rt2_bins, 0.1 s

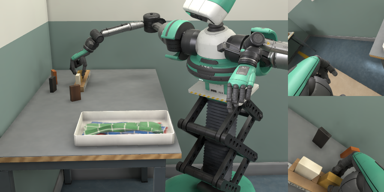R 340 -654 868, 1 4 -100, 66 -75 -2, 14, tips 15 28 125, 23 57 126, 6 58 125, -10 43 56, -22 41 51. L 443 290 955, 1 -1 -100, -98 -19 0, 30, tips 15 -16 124, 15 -78 126, 6 -44 74, -10 -40 66, -21 -39 59. Base. Camera 1413 765 1352, -70 -63 -33, -67 75 0

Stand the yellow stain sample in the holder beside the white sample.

0 128 128 129 128 128 128 206 128 127 128 128 129 128 128 129 128 128 128 128 128 128 128 128 128 128 128 128 128 175 128 128 128 128 128 128 128 128 128 128 128 128 128 128 128 128 128 128
